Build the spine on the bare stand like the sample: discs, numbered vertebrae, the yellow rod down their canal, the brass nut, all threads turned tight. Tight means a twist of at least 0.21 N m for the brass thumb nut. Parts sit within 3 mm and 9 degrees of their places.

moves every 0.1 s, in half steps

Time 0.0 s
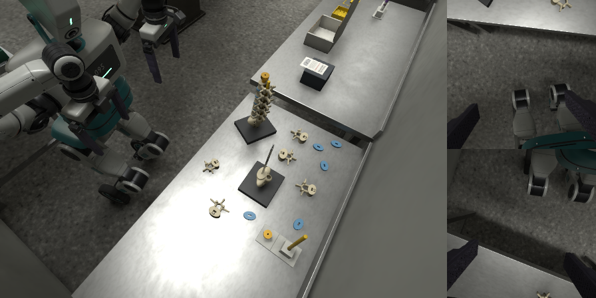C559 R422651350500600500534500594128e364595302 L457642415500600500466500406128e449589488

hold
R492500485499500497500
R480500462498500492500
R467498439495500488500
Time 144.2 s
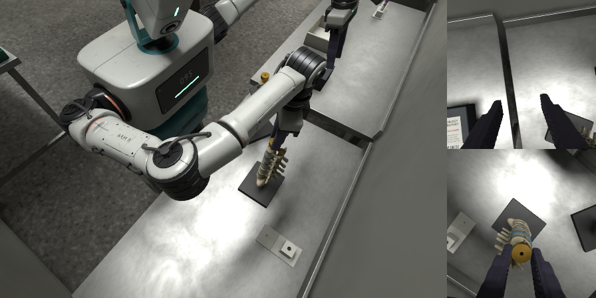C559 R543643340500600501509499600029e486588291 L598630414520597486443500418056e550595483

R498502499497570501500e495482504
R498502499499602502500
R500502500499610502500
R500502500500612500500
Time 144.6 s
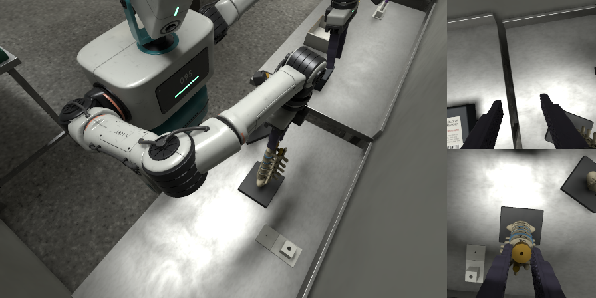C559 R543643340500600500569500572029e485584292 L598630414520597486443500418056e550595483

R500502500500612500500
R500502500500612500500e493474508
R500502500500612500500
R502502501500612500500
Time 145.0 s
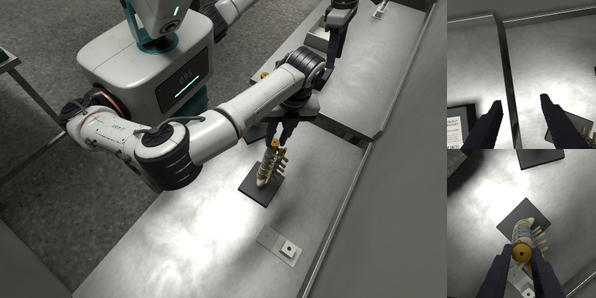C559 R543643340500600500600500505029e484579293 L598630414520597486443500418056e550595483

R502502501500612500500
R502502501500610500500
R502502501500610500500e492474514
R503502499500612500500
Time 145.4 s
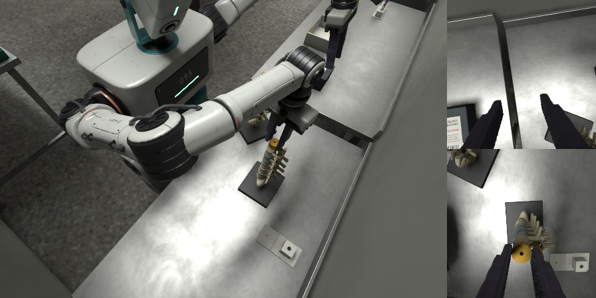C559 R542643340500600500562500421029e482574295 L598630414520597486443500418056e550595483

R503502499500612500500
R503502499500612500500
R503502499500612500500e489472519
R503502499500612500500
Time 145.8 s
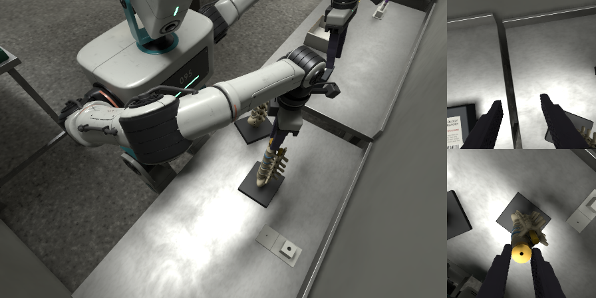C559 R542643340500600500491500400029e480569299 L598630414520597486443500418056e550595483

R504502497500612500500
R504502497498612499500
R504502497498612499500
R502502496498612499500e488470530
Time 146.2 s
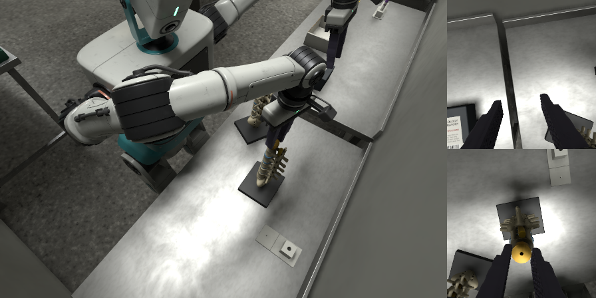C559 R543643340500600501419500441029e478563304 L598630414520597486443500418056e550595483

R502502496498612499500
R502502496498612499500
R502502496498612499500
R502502496497588501500
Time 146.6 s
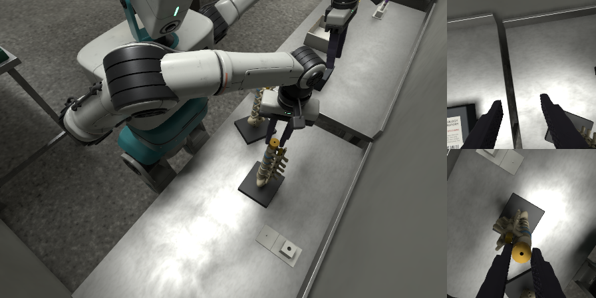C559 R543643340500600501405500533029e476558310 L598630414520597486443500418056e550595483

R500502496497542501500
hold
hold
R500502496500500500510
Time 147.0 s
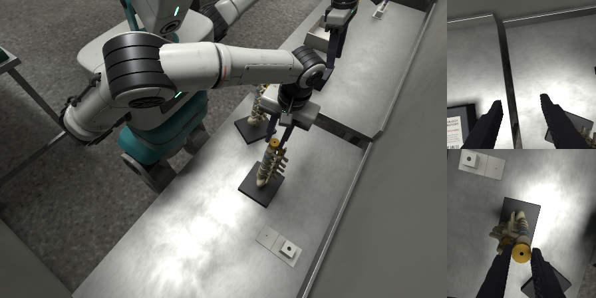C559 R543643340500600500413500550029e476557313 L598630414520597486443500418056e550595483

R500502496500500500508
hold
hold
hold
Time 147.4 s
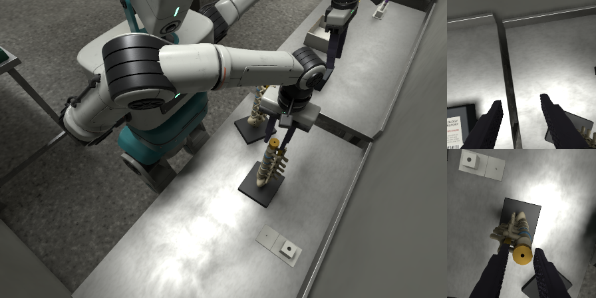C559 R543643340500600501413500550037e476557312 L598630414520597486443500418056e550595483

R499500502
R499500502500492500500
R499500502500452500500
R500500500500410500500
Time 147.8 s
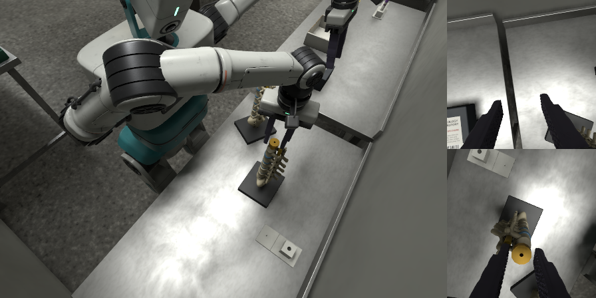C559 R543643340500600500403500526037e476557311 L598630414520597486443500418056e550595483

R501500498500392500500
R501500498500388500500e510522473
R502500501500388500500
R501500503500390500500
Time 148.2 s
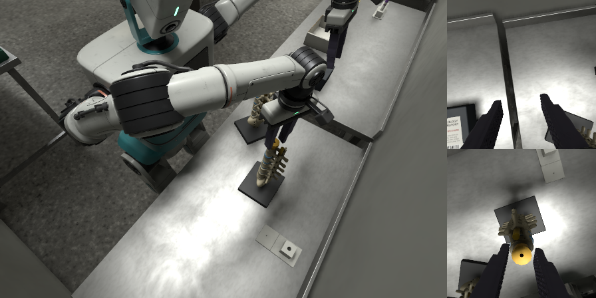C559 R543643340500600500417500445037e478563304 L598630414520597486443500418056e550595483

R500500500500390500500
R498500499500388500500
R500500500500388500500
R500500500500388500500
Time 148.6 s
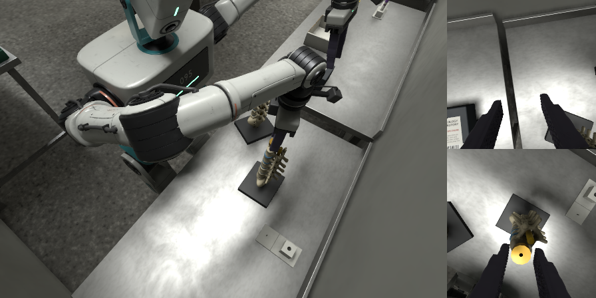C559 R543643340500600500488500401037e481569299 L598630414520597486443500418056e550595483

R500500500500388500500e506520485
R500500500500390500500
R499500502500390500500
R500500500500388500500
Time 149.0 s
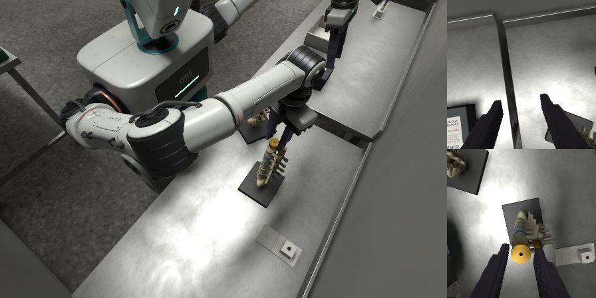C559 R543643340500600500558500419037e482574296 L598630414520597486443500418056e550595483

R500500500502388501500
R500500500502390501500e507520492
R500500500500390500500
R500500500498388499500
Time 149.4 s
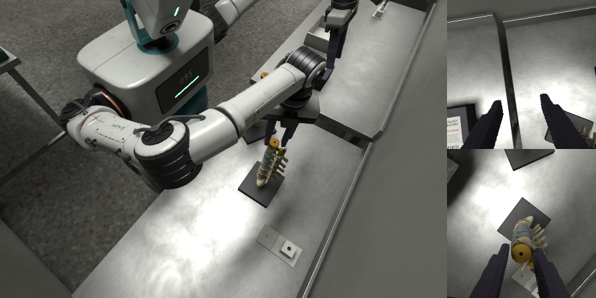C559 R543643340500600500600500501037e484579293 L598630414520597486443500418056e550595483

R500500500500388500500
R500500500500388500500
R500502500500388500500
R500502500500388500500e505514498
